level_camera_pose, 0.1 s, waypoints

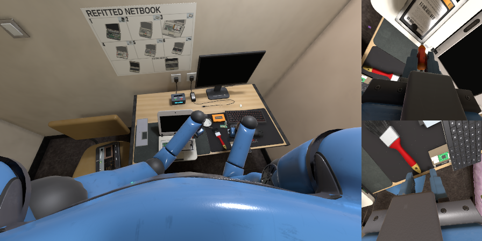R 336 759 289, -1 100 -1, 99 1 -10, 32. L 86 752 319, 0 100 0, -61 -1 80, 20. Base. Head -5 60. Camera 1614, 0 87 50, 100 0 0
R584690322499600499599501490032 L521688330500600500439499580020 B500500500 E500500

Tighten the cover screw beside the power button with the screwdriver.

R584690322499600500599501488032 L521689330500600499442500582000 E497500
